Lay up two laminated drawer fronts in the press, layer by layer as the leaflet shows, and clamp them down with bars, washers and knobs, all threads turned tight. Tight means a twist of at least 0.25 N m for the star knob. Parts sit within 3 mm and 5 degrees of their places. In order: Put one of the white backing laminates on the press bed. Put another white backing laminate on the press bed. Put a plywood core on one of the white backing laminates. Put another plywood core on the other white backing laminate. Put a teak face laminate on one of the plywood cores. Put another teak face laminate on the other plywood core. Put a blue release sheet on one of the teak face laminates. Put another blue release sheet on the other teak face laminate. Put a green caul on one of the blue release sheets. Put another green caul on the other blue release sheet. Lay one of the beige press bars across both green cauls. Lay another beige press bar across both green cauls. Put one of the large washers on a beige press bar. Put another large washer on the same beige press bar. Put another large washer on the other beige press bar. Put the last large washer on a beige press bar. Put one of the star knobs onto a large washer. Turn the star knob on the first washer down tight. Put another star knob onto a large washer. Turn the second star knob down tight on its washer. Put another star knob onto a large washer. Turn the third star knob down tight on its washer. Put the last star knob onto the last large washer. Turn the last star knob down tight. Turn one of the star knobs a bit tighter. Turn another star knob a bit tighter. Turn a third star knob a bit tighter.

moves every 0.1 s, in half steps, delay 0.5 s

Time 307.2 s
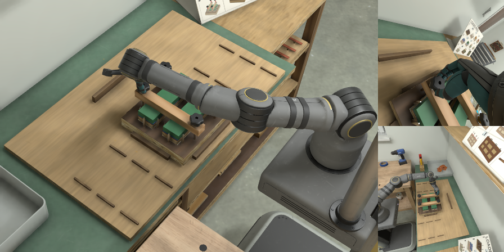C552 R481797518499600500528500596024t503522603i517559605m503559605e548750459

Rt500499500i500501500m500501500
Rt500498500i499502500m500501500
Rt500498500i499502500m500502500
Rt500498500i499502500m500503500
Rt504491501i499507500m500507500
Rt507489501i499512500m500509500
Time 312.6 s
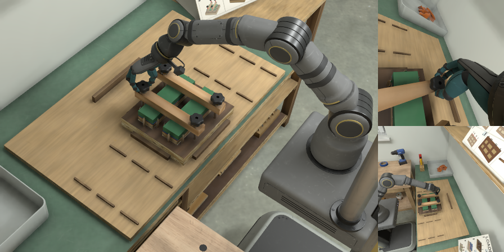C552 R481797518501600499401501515023t501521603i519556605m503559605e565716475

R504496498506564499500
Rt522538482m500488496
hold
Rt526537482
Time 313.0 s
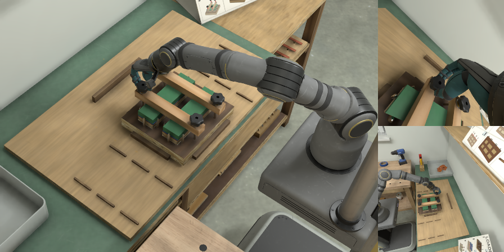C552 R481797518500600497442502582025t504520603i517558605m504558605e556731451

R506498499499506498500
hold
hold
Rt515522494i500485495m500493497
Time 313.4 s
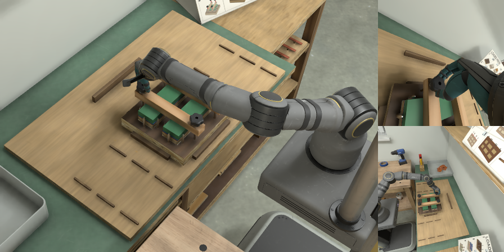C552 R481797519499600500474499597024t500521603i517558605m504558605e553740447

Rt502502500i500498500m500499500
Rt500499500i499501500m500501500
Rt500498500i499502500m500501500
Rt501497500i499502500m500501500
Rt501497500i499501500m500502500
Rt505491500i499506499m500507499
Rt508489501i499511499m500511499
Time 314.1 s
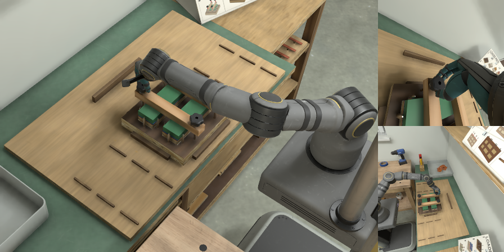C552 R481797518499600501476499597027t499520602i519560606m504560606e553741447

Rt510492502i499511499m500508500
Rt508496502i500504500m500503500
Ri500498500
Rt503501500
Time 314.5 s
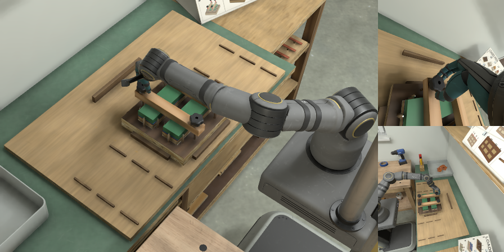C552 R481797518500600500477500597034t501516603i518564606m504563606e553741447

R501498502498490501500
R501498502498466501500
R501498502498444501500
R504498503500430500500
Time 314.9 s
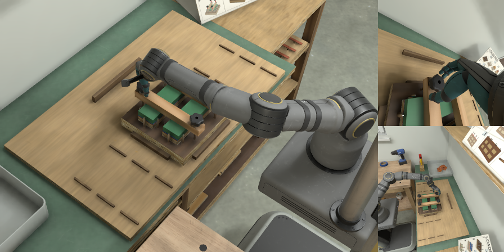C552 R481797518500600500477500597050t511508605i517572605m504570605e553741447

R504484503501434502500
R504454504501454502500
R508436512501468502500
R517444525500468500500
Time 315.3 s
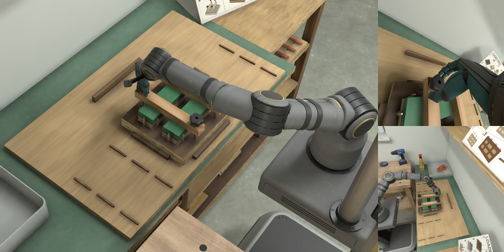C552 R481797518500600499463501593048t512509604i517570605m504570605e555736448

R527468536499462498500e532444554
R533484544500454500500e532446569
R534494545500452500500e534450577
R534496545500450500500e535456583
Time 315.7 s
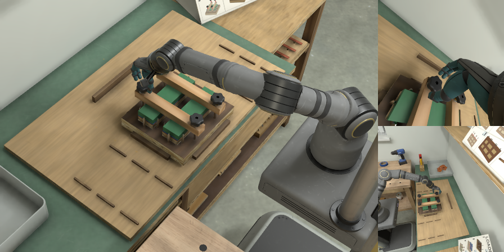C552 R482792519499600500437500578048t512509604i517570605m504570605e560725453

R534496545500450500500e533466582
R534496545500450500500
R534496545501450502500
R533498544501450502500
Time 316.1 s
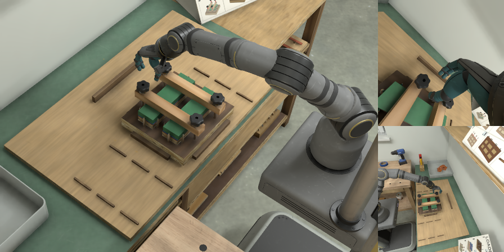C552 R486788525500600500421500561048t512509604i517570605m504570605e565716462

R530510541498454501500
R526534534498462501500
R517550525498474501500
R512550514500486500500
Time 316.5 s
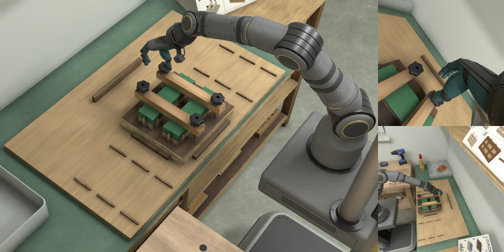C552 R492788532500600500407500536048t512509604i517570605m504570605e570711475

R505538506
R503524501
hold
hold
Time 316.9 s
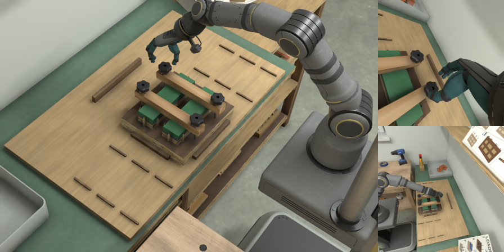C552 R496793538499600500401500513048t512509604i517570605m504570605e571712485

hold
R501500502
hold
hold
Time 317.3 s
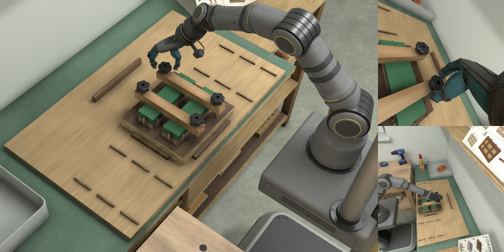C552 R497797538500600500401500512048t512509604i517570605m504570605e570714487

Rt500505500i501495500m500495500
hold
Ri500495500m500495500
Rt500504500i500495500m500495500
Rt500504500i500495500m500495500
Rt500504500i500495500m500495500
Rt500504500i500501500m499500500
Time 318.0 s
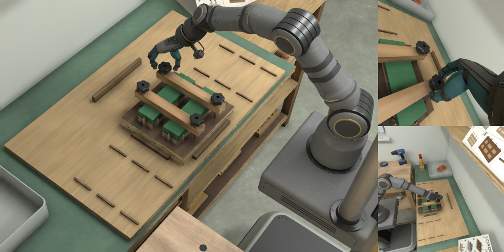C552 R497797538500600500401500512041t512512604i518567605m504566605e570714487

Rt500503500i500501500m500501500
Rt500504499i500496499m500498499
Rt502517496i499486497m500491498
Rt503530489i499477493m500486496
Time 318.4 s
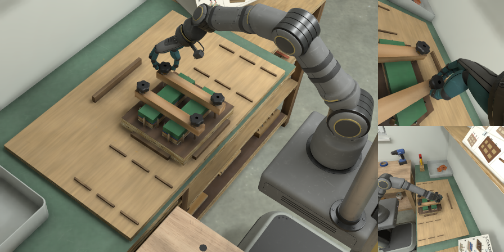C552 R496797538500600500401500512033t512517604i518562605m504562605e570714487

Rt504535485i499475491m500485495
R501500502t504535485m501485495
R501500502500498500500i500476491
R499500503500516500500
R498500501500552500500t504535484
R500502500500590500500e481496422
R502504499500612500500
R501504502500622500500
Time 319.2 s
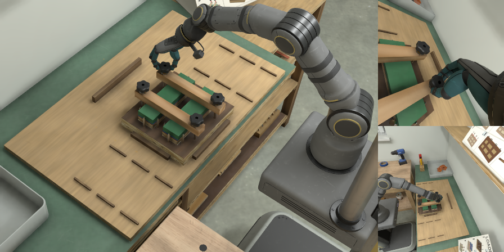C552 R496797538500600500401500512027t512520604i517560605m503560605e570714487

R498502501500624500500
R498498501503626501500t511533485
R498498501504626500500
R498498501504626500500
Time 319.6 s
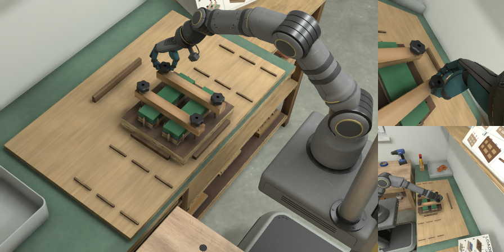C552 R496797538500600499409501541027t510520604i521558605m504560605e567714478

R498498501504626498500t511535484i494477491e449630497
R498498501504608498500
R499498503504572498500t512535484i495476491
R501498502502536499500
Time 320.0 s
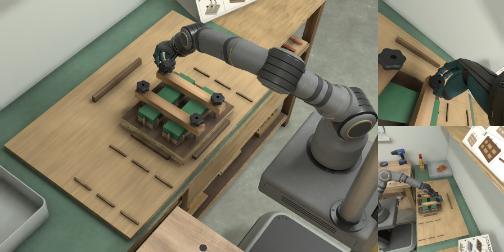C552 R497797538500600498456502590025t508521603i523558605m504559605e555730456

hold
Rt513535484
hold
Rt512529489i497479493m501489496
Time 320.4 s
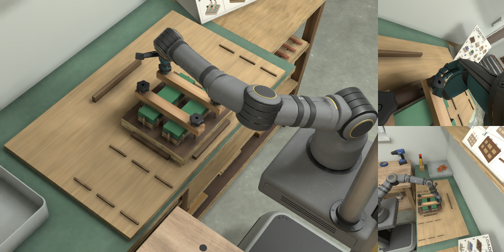C552 R496797538499600500520501598026t508521604i519559605m503559605e549747457

Rt504512497i498492498m500496498
Rt499500500i500501500m500501500
Rt499499500
Rt500499500i500502500m500502500
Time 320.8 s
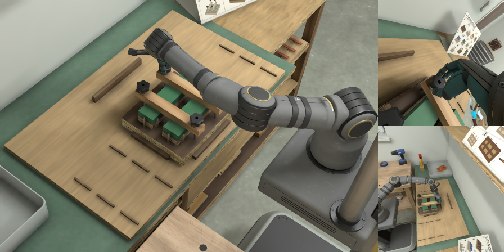C552 R496797538500600500529500596026t509521604i520559605m503559605e548748458

R501500502t501498500i500502500m500502500
Rt501495500i500505500m500505500
Rt503488500i499510500m501511499
Rt503491500i498508500m501509499
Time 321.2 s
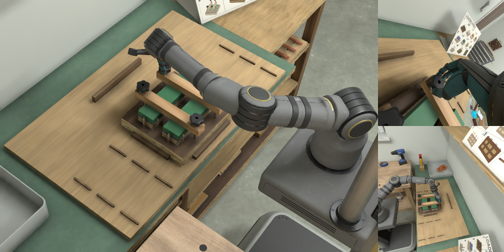C552 R496797538500600500529500596029t508519604i521560605m503561606e548748458

Rt503495500i498504500m501504500
Ri498500500m500499500
hold
R501498502500496500500
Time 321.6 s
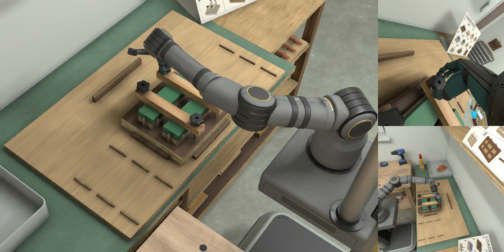C552 R496797538500600500529500596040t509514604i521566605m503566606e548748458

R501498502500460500500
R501498502498418501500
R503500501500382500500e540402469
R505500502500368500500
R505504502503364501500
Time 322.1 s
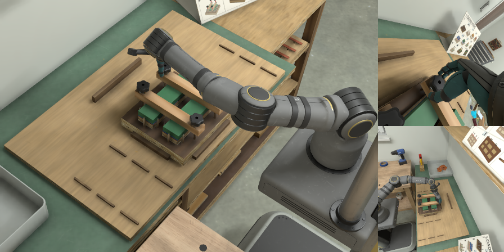C552 R496797538500600500529500596048t512509604i518569605m503570605e548748458

R503504501501362502500
R500498500501360502500e589382659
R498488501502360504500
R496482502503360505500
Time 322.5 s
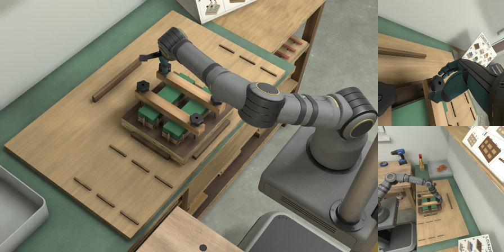C552 R496797538500600499475501597048t512509604i518569605m503570605e553735454

R497484504501360506500
R497488504500358504500e497546600
R500494504497364504500
R502498504497398504500
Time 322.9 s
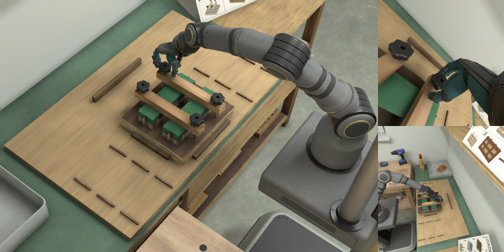C552 R497799538502600499414503552048t512509604i518569605m503570605e566714476

R504500503496442502500
hold
hold
R503500501
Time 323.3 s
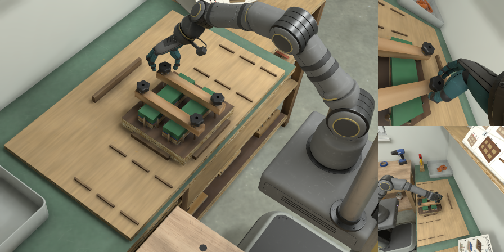C552 R496797538500600501403501476048t512509604i518569605m503570605e568719493

hold
Rt501506500i500495500m500495500
hold
Ri500495500m500495500
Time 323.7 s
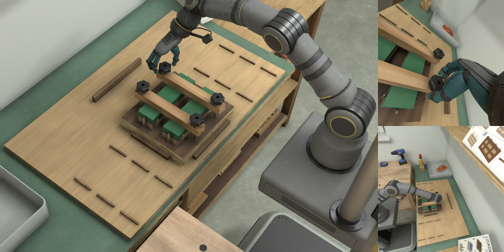C552 R496797538499600500412500452048t512509604i518569605m503570605e567724498

Rt500504500i500495500m500495500
Rt500504500i500495500m500495500
Ri500495500m500495500
Rt500503500i500495500m500495500
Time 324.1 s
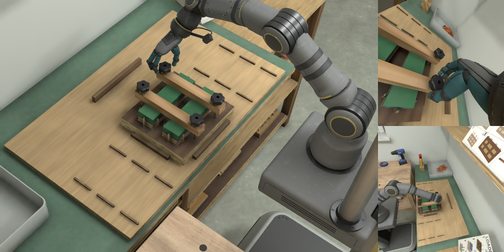C552 R496797538500600500412500452041t513512604i518566605m503566605e567724499

Rt500504500i499500500m500501500
Rt501511498i499492498m500496499
Rt502525493i499483495m500492497
Rt504536485i499474490m501486495
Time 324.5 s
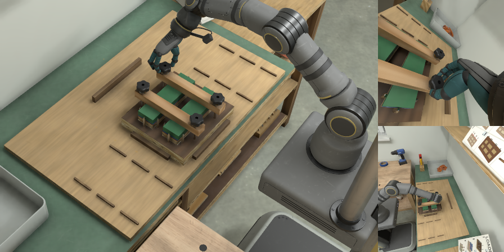C552 R496797538500600500412499452031t513517604i518560606m503561606e567724499

hold
R500498500500518500500t504536484i500474490m501485495
R498498501500554500500
R499498503500590500500
R499500503500614500500m501487496
R502500504500622500500e509452415
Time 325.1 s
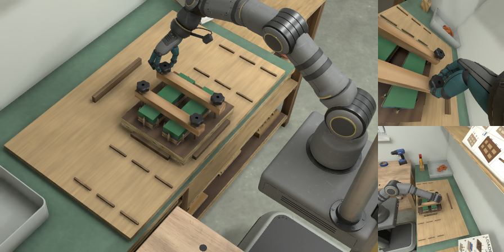C552 R496797538500600500412500452027t513519604i514559605m504560605e567724499

R502500504500624500500
R504502503500624500500
R504504503500626500500
R504502504500626500500
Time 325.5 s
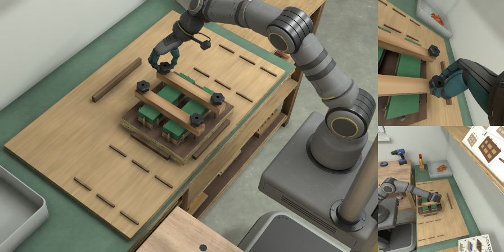C552 R496797538500600500401500489027t512519604i512558605m503559605e569717492

R504500504502626499500m500485494e420616350
R504498503504626498500
R504498503504626498500
R504498500504610498500
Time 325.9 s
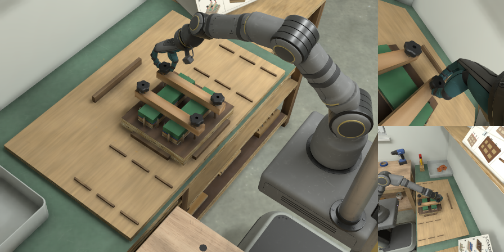C552 R496797538500600499417501556027t509519604i514558605m504560606e566714475

R504498500504574498500t515536484m500487495
hold
Rt523535485i501478491
Rt525535485
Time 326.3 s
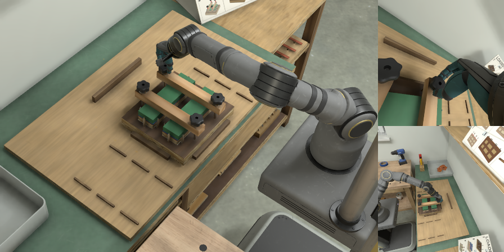C552 R496797538499600498472501596026t503520603i515558605m503559605e554733455

Rt526535485
Rt519530489i497483494m501491497
Rt508511498i498493498m500497499
Rt498499500i499500500m500501500
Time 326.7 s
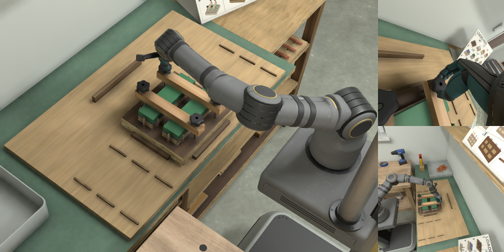C552 R495797539499600501502499600023t497522602i517556605m502558604e551742454

Rt498498500i499501500m500501500
Rt499498500i499501500m500501500
Rt500497500i499502500m500501500
Rt502494500i499504500m500504500
Rt508489501i498511500m501511500
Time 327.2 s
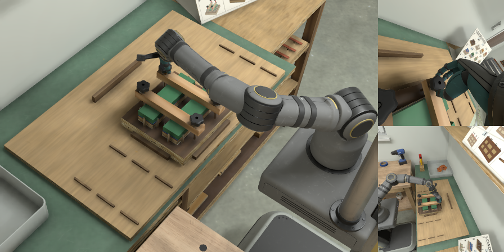C552 R496797538499600501503499600024t498521602i522558605m502559605e551742454

Rt511486502i498518500m501515500
Rt510490502i497514500m501510500
Rt507495501i498505500m501503500
Rt505498501i499498500
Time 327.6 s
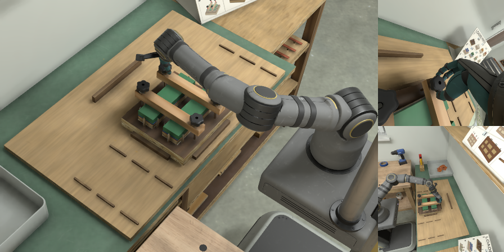C552 R496797538500600500504500600030t498518602i521561605m502561605e550743454

R501498502t503500500
R501482502
R503462501500498500500
R513448491500488500500
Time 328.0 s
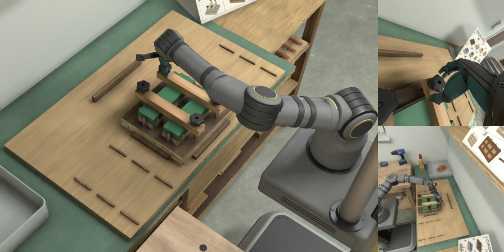C552 R496797538500600500504500600057t509506604i518576605m503574605e550743454

R528444479498476501500e529450465
R541444470498466501500
R548444467500462500500
R550444466500462500500
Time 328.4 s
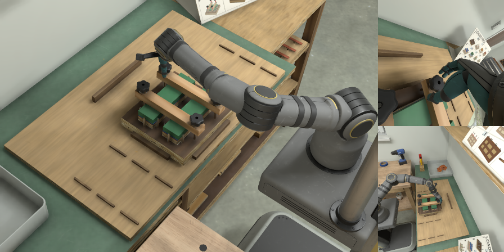C552 R496795538500600500504500600055t512506604i518574605m504573605e551742454

R550446466500462500500
R546448468499462498500
R544452471499464498500
R532466479499474498500
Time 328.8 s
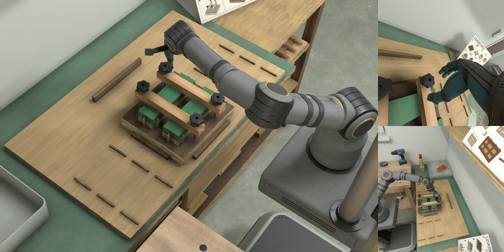C552 R501786534499600500488500599055t512506604i518574605m504573605e557732448

hold
hold
R501498502
hold
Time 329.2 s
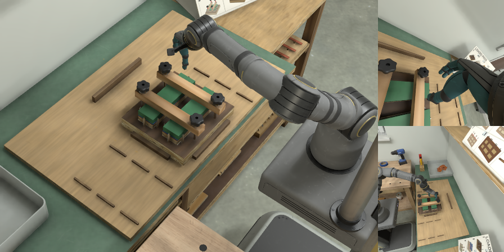C552 R509777528499600500467500594055t512506604i518574605m504573605e568719443

hold
hold
hold
hold
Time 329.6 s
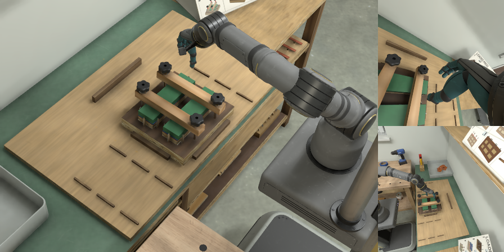C552 R511775527500600500461500592055t512506604i518574605m504573605e572716443

hold
hold
hold
hold
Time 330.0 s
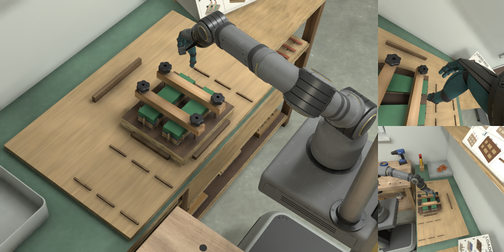C552 R511775527500600500461500592055t512506604i518574605m504573605e572716443

hold
hold
hold
hold
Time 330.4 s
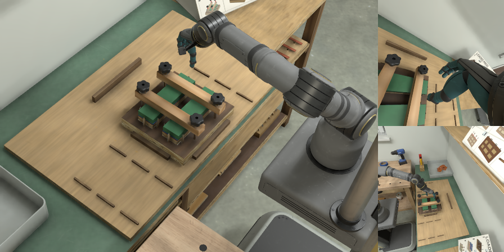C552 R511775527500600500461500592055t512506604i518574605m504573605e572716443

done
